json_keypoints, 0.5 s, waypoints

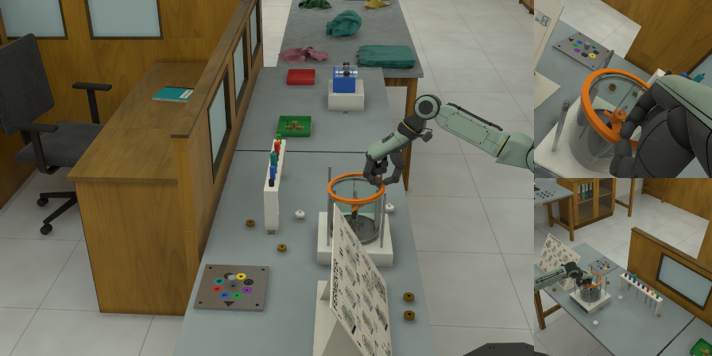R 507 -141 209, -2 14 -99, 100 -9 -3, 0, tips 22 45 129, 25 66 130, 8 54 76, -14 51 67. Base. Camera 811 1484 1151, 2 -87 -49, -100 -1 -3
{"arm": {"points": [508.8, -157.6, 327.7, 496.8, -140.0, 209.2, 516.7, -141.8, 208.6], "thumb": [22.4, 45.2, 128.7], "index": [24.9, 66.3, 130.1], "middle": [8.1, 54.0, 75.9], "ring": [-13.6, 51.3, 67.4]}, "base": [0.0, 0.0, 0.000]}

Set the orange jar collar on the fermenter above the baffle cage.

{"arm": {"points": [506.9, -158.1, 322.5, 494.6, -140.4, 204.0, 515.0, -142.2, 203.3], "thumb": [22.6, 43.2, 128.5], "index": [24.9, 67.2, 130.1], "middle": [8.1, 53.3, 76.5], "ring": [-13.5, 50.9, 67.6]}, "base": [0.1, 0.0, 0.000]}
